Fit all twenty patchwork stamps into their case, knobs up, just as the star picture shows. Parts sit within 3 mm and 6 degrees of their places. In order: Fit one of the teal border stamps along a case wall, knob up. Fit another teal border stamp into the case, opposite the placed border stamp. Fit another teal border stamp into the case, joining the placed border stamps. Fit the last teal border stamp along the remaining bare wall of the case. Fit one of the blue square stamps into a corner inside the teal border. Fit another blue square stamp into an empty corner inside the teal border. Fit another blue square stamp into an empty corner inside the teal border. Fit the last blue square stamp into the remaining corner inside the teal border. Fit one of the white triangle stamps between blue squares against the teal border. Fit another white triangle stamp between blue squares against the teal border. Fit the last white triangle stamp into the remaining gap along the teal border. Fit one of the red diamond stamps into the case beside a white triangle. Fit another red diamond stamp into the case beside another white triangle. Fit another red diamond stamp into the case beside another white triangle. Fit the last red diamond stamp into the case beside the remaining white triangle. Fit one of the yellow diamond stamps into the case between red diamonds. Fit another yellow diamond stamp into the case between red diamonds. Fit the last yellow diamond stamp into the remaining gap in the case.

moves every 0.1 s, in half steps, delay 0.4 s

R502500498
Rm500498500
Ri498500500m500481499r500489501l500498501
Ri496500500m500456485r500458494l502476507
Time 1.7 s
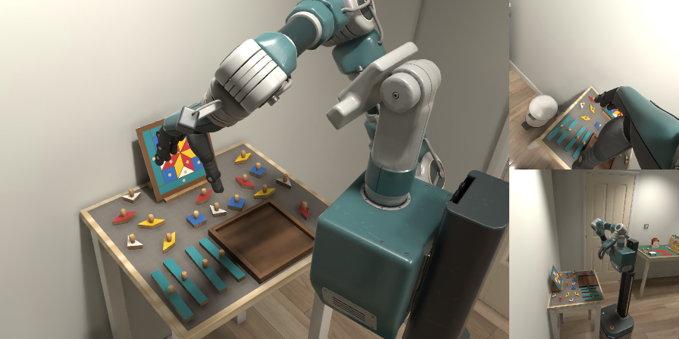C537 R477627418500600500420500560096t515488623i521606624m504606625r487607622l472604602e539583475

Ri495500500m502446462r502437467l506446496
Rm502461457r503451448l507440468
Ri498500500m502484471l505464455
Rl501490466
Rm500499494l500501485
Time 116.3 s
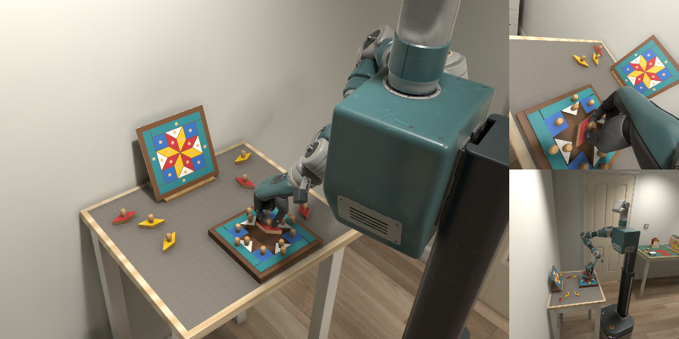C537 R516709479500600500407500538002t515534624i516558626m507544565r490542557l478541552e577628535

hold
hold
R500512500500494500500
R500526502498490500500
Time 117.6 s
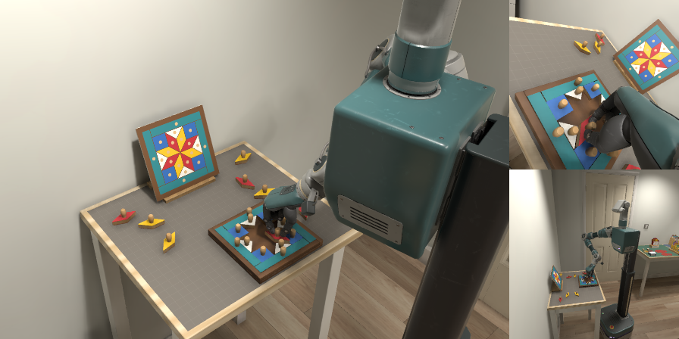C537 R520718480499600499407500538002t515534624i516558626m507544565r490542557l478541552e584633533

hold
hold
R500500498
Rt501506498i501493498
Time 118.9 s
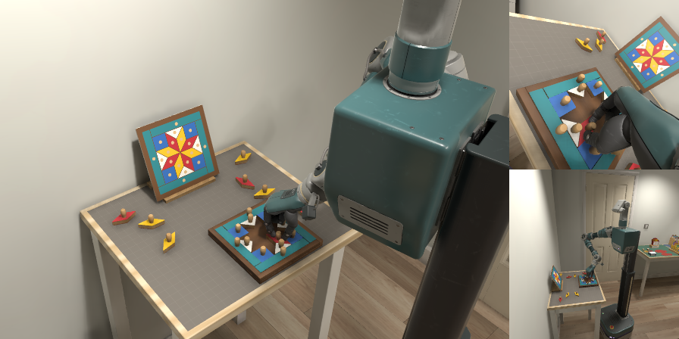C537 R520720480499600499407500538004t515532625i516559626m507544565r490542557l478541552e583633533

R502462500500498500500t500502500i500499500m499500502
R510468517500494500500m500500502r500500502
R523478535500486500500t500502500i500498500m500500502r500500502l500500502e577458501
R541488561500478498500i500498500m500500502r500500502e618448489
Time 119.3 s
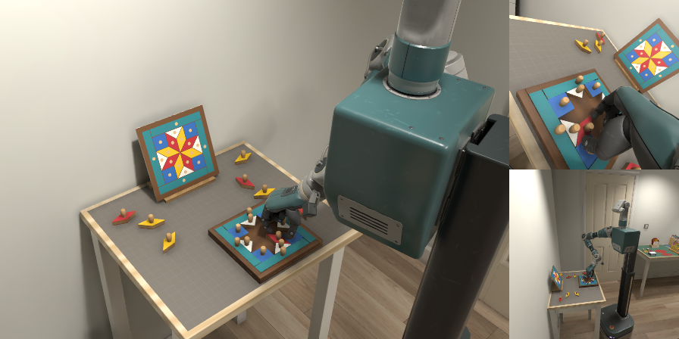C537 R521718480499600499407500538020t515522624i515571625m507545569r490540561l478539555e583632533

R552496581502472500500m500500502r500500502e634440477
R556504591502468500500l501500501
R555512587500468500500m500500502
R542514569500474500500
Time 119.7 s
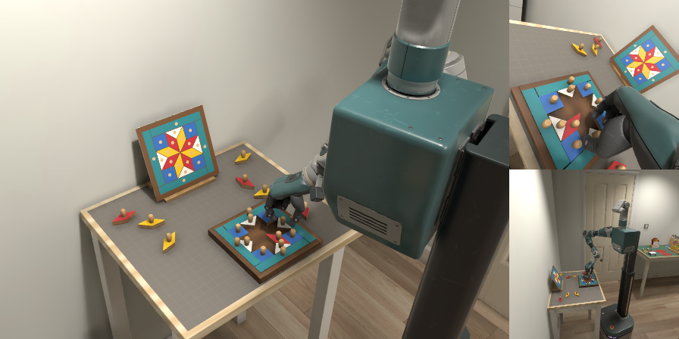C537 R524712486500600499405500531017t515525624i515570625m506545571r490541565l478539558e592626535

R529512546500482500500m500499501
R513508522500490500500
hold
R502500498
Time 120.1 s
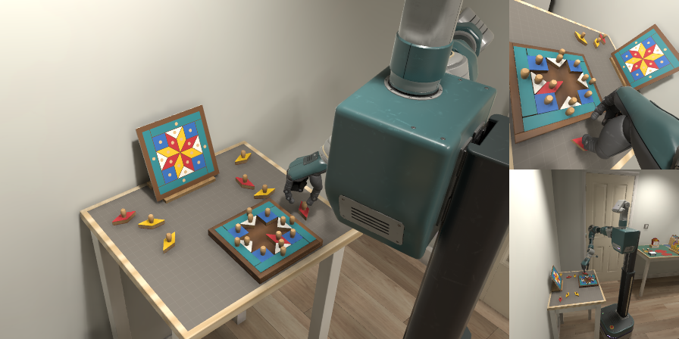C537 R535713503500600500401500511016t515525624i515569625m506544573r490541566l479539559e617614529

hold
hold
hold
R499518496t500504500i500496500
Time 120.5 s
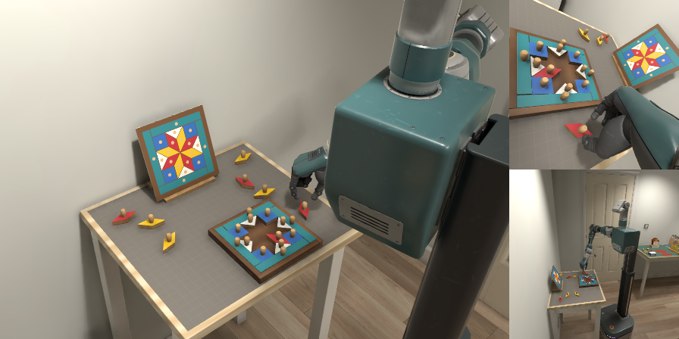C537 R538715510500600500400500502016t515525624i515568625m506543574r490541566l479539559e621611527

R497534494
R499536496t500504500i500496500
R500526498t500504500i500496500
R500514498i500496500
Rt500503500i500496500
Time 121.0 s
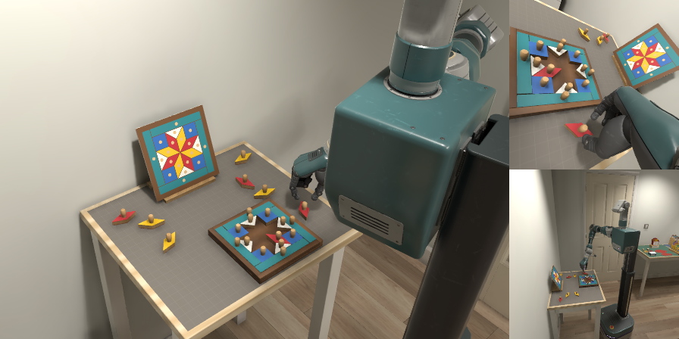C537 R538716510500600500400500502014t515526624i515568625m506543574r490541566l479539559e620612528

Rt500504500i501495500
Ri501495500
R500496498t500502500i500497500
R500492498t500503499i500496499r500500499
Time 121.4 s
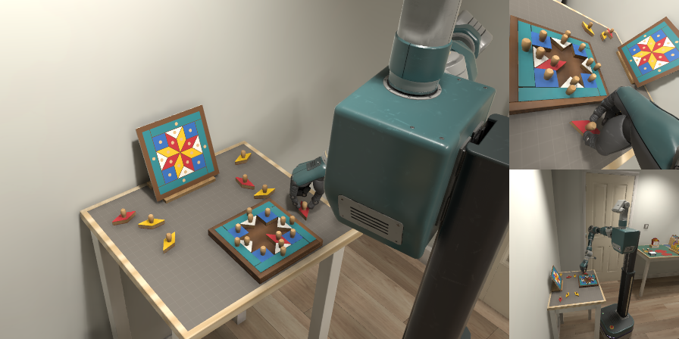C537 R538722509500600500400500502006t515531624i515562625m506543574r490541566l479539559e617615529

R501482496t501507498i501493498m500500497r500500497l500501498
R501472496l501500497
R501460496t500508498i501492498m500500497r500500497l501500497
R499454496m500500497r500500497l501500498
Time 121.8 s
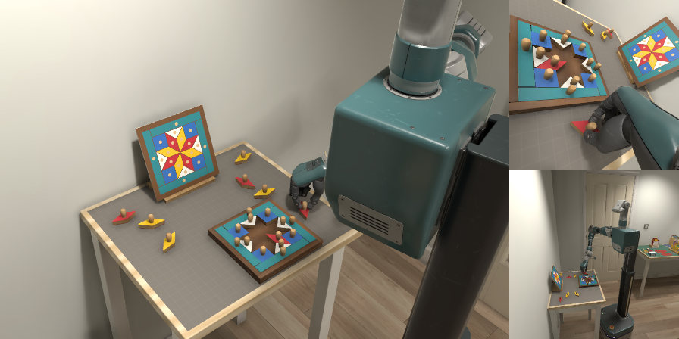C537 R538722509500600500400500502003t515533625i516559626m506543574r490541566l479539559e617615529

R490456485500506500500m500500497r500500497l500500498
R478462471500516500500t501508498m500500497r500500497l500501498
R461474453500524500500
R449486441500532500500m500500497r500501498l500501498
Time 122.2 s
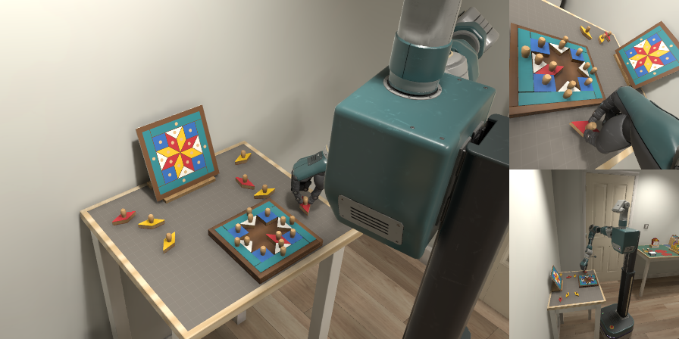C537 R538717509500600500400500503002t515534624i516558626m506543571r490540563l479539556e620612528

R442494438500536500500
R442498436502536502500
R444500435502536502500i501492497m500501499r500501499l500501499
R446500435500536500500
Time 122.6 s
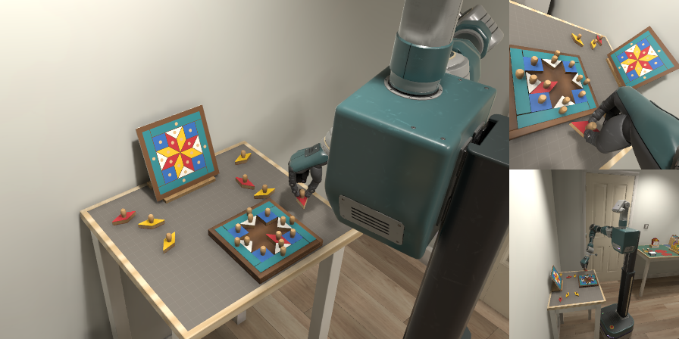C537 R534709504500600500401500513002t515534624i516558626m507544568r490540560l479540554e619612528

R446500437500536500500
R449504439502534500500
R460508449502528500500
R473512464502520500500
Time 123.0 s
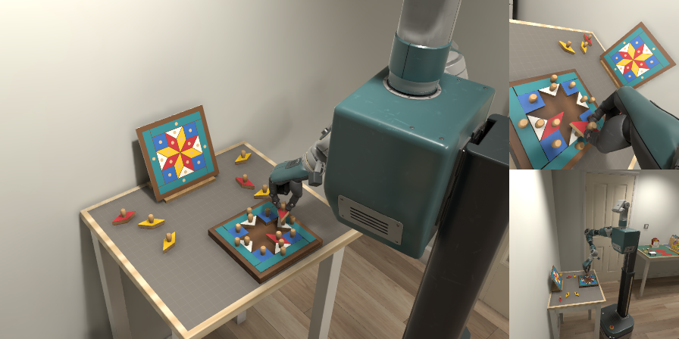C537 R521708490500600500408499539002t515534624i516558626m507544565r490541558l478541552e598625534

R487508482
R495504495
R500500498
R500500498500500500500
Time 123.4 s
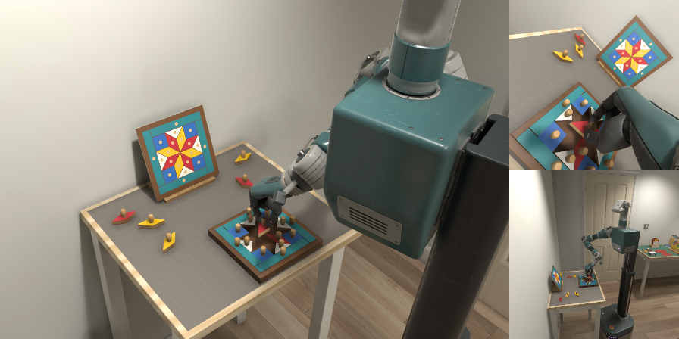C537 R511709478500600500420500560002t515534624i516558626m507545565r490542558l478541552e576641530

hold
hold
R502512498
R502524498502500502500
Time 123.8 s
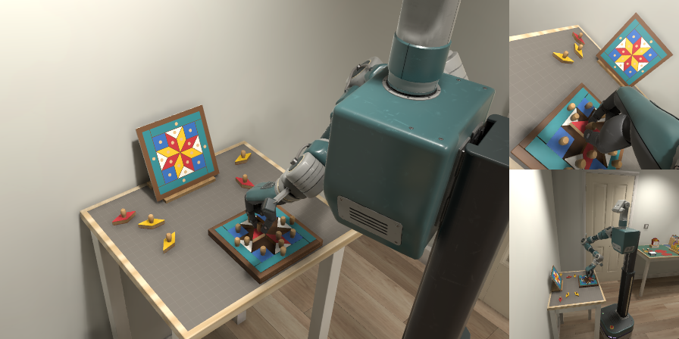C537 R509710476500600501423499563002t515534624i516558626m507545565r490542558l478541552e572644528

R502528498
R500526498
R500524498
R499520496e498502498
R499518494
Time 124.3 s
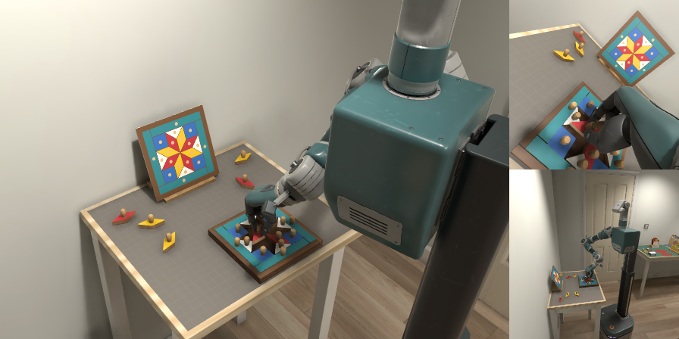C537 R509713476499600501423499563002t515534624i516558626m507545565r490542558l478541552e572645528

R497514492
R499508494
R499502496
hold
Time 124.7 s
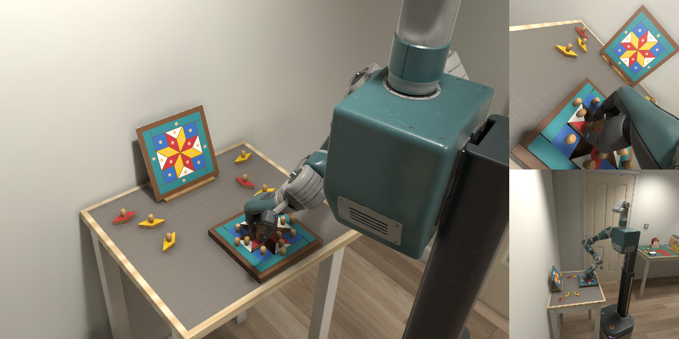C537 R509718476499600501423498563002t515534624i516558626m507545565r490542558l478541552e572647526

hold
R500500498t501504499i501496499
R500502498t499500500i500499500
Rt500499500i500501500
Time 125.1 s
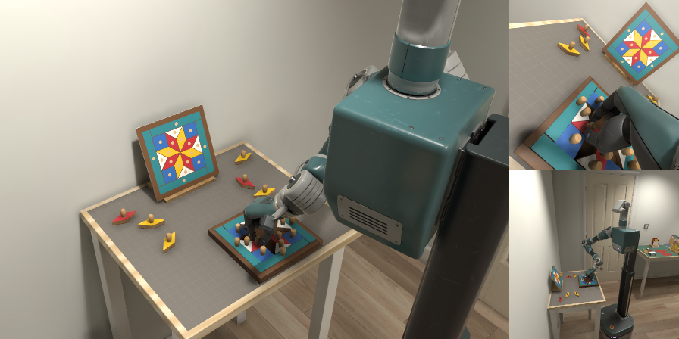C537 R508720475499600501423498563002t515534624i516558626m507545565r490542558l478541552e571648526

Rt500498500i500502500
Rt500498500
R502500498t500497500i499503500
R502490498t500490500i499510499m500499503r500500502l500499502
R502480498t500490500m500499505l500499503
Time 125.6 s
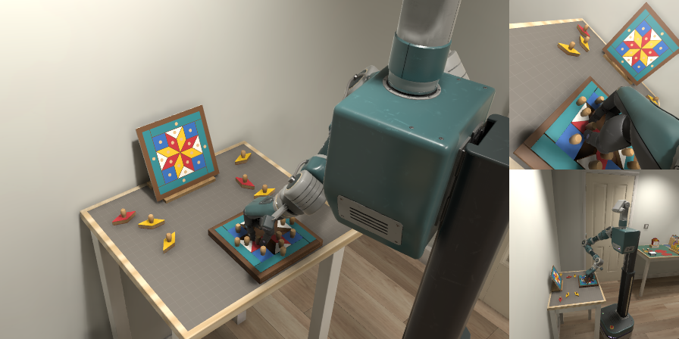C537 R508720475499600501423498563004t515533625i516559626m507545565r490542558l478541552e571648526

R500468498t501495500i500505500m500501504r500497504
R498464498t500501500m500501504r500497504l501498503
R480468501500502500500t500502500m500500502l501498503e485484508
R459476508500504500500m499500502r500500502l501499503e470488502
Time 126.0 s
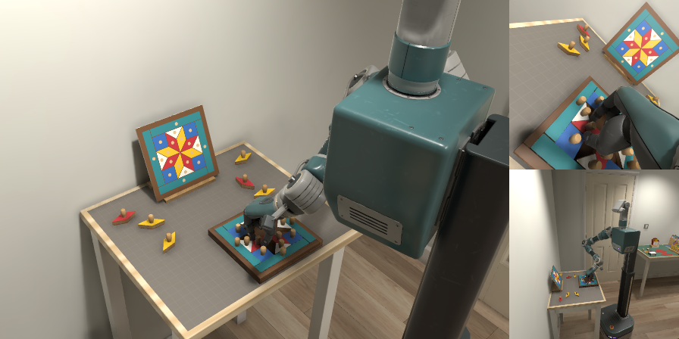C537 R508720475499600501423498563010t515529624i515563626m507544566r490542558l478541552e572648526

R432488516500508500500m499500502r500500502e457492498
R414496520500510500500m500500502e446496492
R404498524500512500500r500501501l500500501e442498488
R404498524500512500500m500500501r500501501e443500484
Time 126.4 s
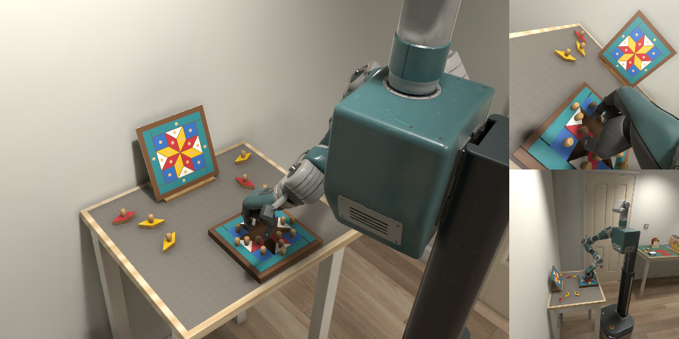C537 R507713476499600501423498564017t515525624i515569626m507544571r490539563l479539556e571646527

R404498524500510500500m500499501l500501501e443498482
R404498524500510500500e441494480
R404498524500512500500m500500501e440496476
R404498524500512502500e439498470
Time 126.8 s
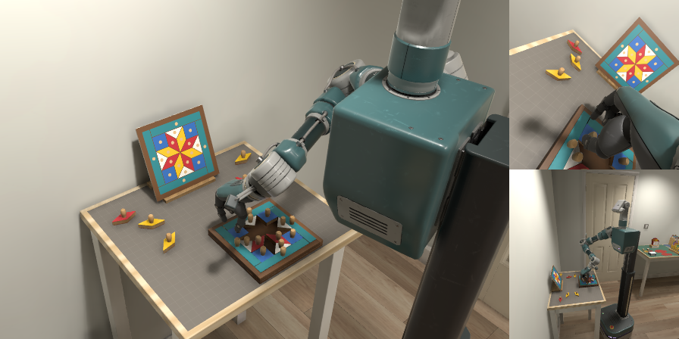C537 R492712480499600501427499568016t515525624i515569626m506544573r490539565l479538558e559645525

R404498524500512502500e441498468
R404498524500510500500e438496462
R404498524500510500500e435494457
R404500524500512500500e434494451
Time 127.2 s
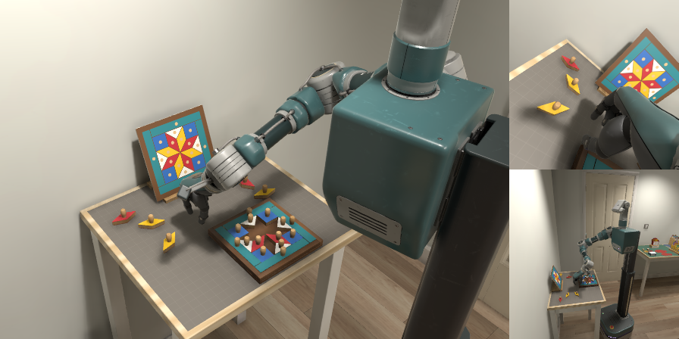C537 R468712486500600501434500575016t515525624i515568626m506543574r490540566l479539559e546644521

R404504524500512502500e431496441
R410510521500510502500e432496433
R428514517502508502500
R449514511502506502500
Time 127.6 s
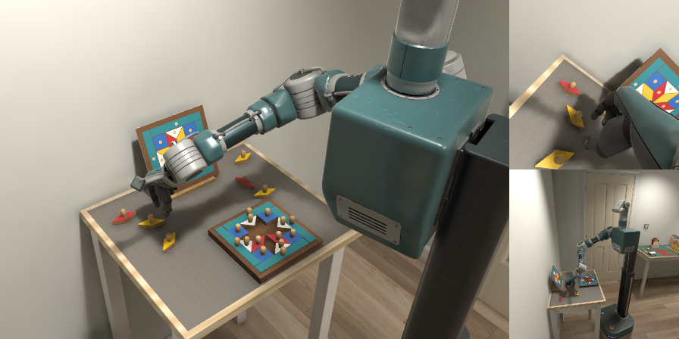C537 R447712492501600500440500580016t515525624i515569626m506544574r490540566l479539559e532643512

R475508506
hold
hold
hold
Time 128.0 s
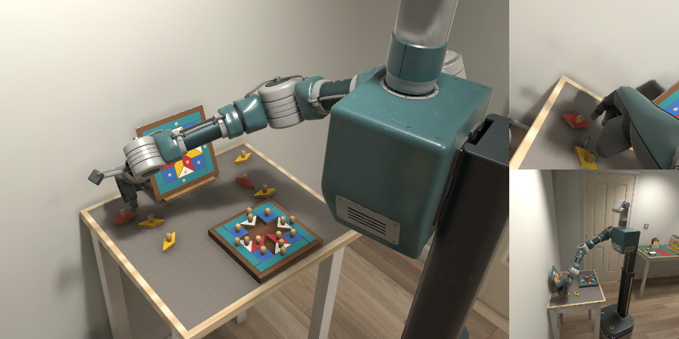C537 R428714497501600500447500585016t515525624i515569626m506544574r490540566l479539559e519642499

hold
hold
R502518500t500505500i500494500
R502534500
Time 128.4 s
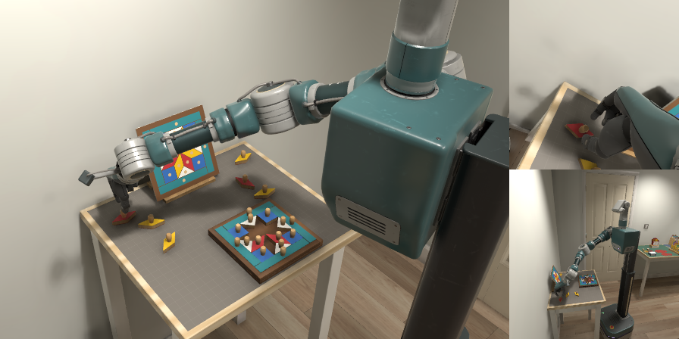C537 R424715498500600500448500585016t515525624i515569626m506544574r490540566l479539559e516642495

R502534498t500505500i500494500
R500524498500500500500t500504500i500494500
R502514498t500504500i501494500
Rt500504500i501494500
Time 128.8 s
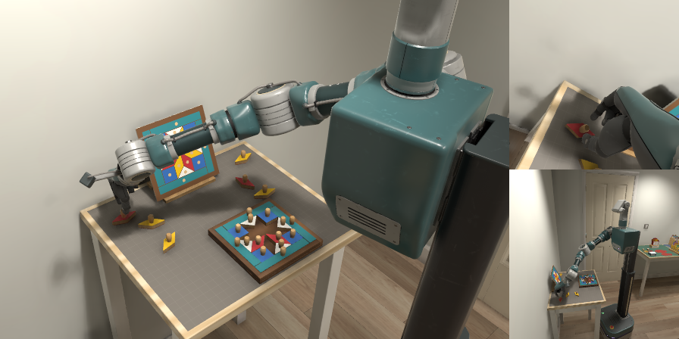C537 R425718498500600501448500585012t515527624i515565626m506544574r490540566l479539559e516643495

Rt500505500i500497500
Rt500504499i500495498m500500499
R502496500t500507497i501491496m500500497r500500498l500500498
R500492500r500500497
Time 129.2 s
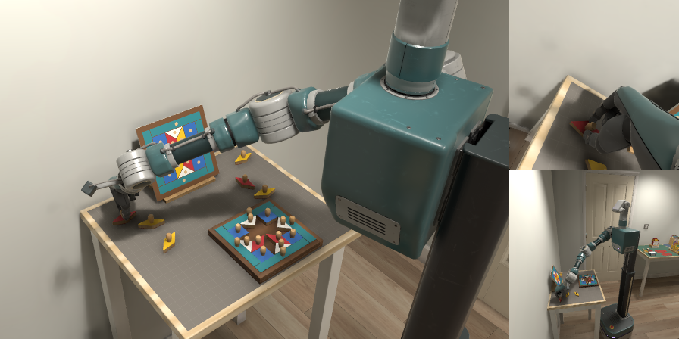C537 R425722498500600500448500585004t515532625i516559626m506544574r490540566l479539559e516645491

R500482498t501509498i501491498m500500497r500500497l501500497
R502472498m500500497r500500497
R502460498m500500497r500500497l501501498
R506454497m500500497r500500497l500500498
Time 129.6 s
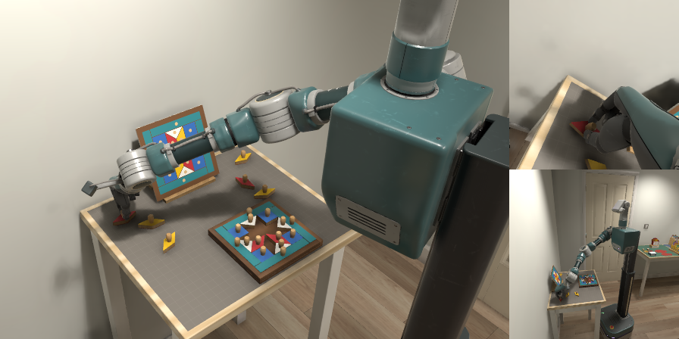C537 R425722498500600500448500585003t515533625i516557626m506544573r490540565l479539559e516645492

R521454495500498500500e516480540
R546462495500496500500m500500497r500501498l500500498
R576472493500492500500
R598484492500490500500
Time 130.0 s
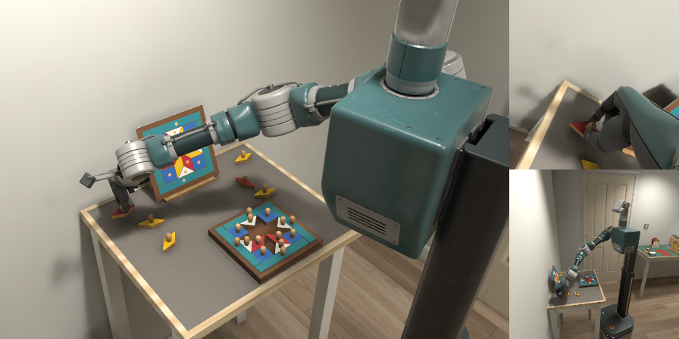C537 R424715498500600501448500585002t515533625i516557626m506544569r490540561l479540555e516644494

R608494491500490498500m500500498r499501499l500501499e578502567
R607498489500490498500e577498558
R607500487500488498500e578498551
R607502487500488500500e579498545
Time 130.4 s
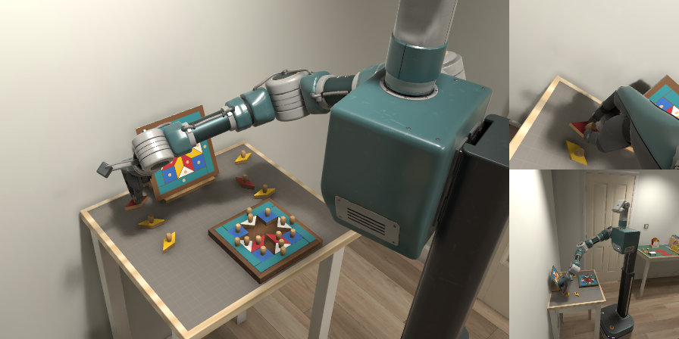C537 R436708497499600501444499583002t515533625i516557626m506544566r491541559l479540553e524641506

R607504489500488500500
R605500489500490498500
R607500489500490498500
R607500489500490498500e583488526
